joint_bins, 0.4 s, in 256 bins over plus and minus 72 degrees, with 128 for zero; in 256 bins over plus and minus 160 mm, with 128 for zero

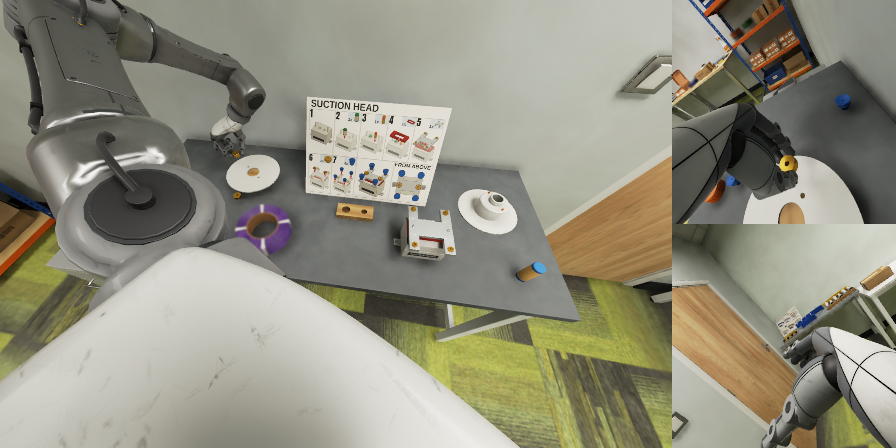R joints 165 90 112 140 -61 -88 -115, 378 -477 326, 94 30 -17, 31 -95 7, 104, tips 9 -10 133, 25 112 135, 7 113 135, -11 113 131. L joints 81 95 -118 79 -94 79 -43, 393 713 102, 1 1 -100, 72 -69 -1, 17, tips 15 -32 134, 26 -65 136, 6 -65 135, -11 -47 60. Torso joints 779. Base. Head 38 57. Camera 108 44 615, 43 34 -84, 62 -79 0

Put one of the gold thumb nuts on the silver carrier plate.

128 128 128 128 128 128 128 255 128 128 128 128 128 128 128 128 128 128 128 128 131 122 134 137 144 146 164 5 128 128 127 128 128 128 128 128 128 128 128 128 128 128 128 128 128 128
